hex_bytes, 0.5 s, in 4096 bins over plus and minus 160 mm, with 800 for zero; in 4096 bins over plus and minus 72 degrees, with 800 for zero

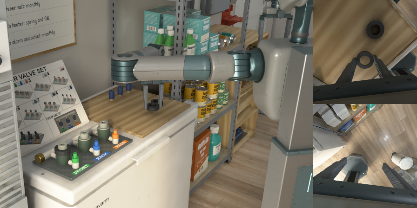R 600 529 2076, 0 100 0, 97 0 23, 128. L 12 793 1823, 0 100 0, 96 0 29, 59. Base. Camera 1691, 1 40 92, 100 -4 0

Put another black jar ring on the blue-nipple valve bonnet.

80080080080080080000060F58A50F8018026B591E800800800
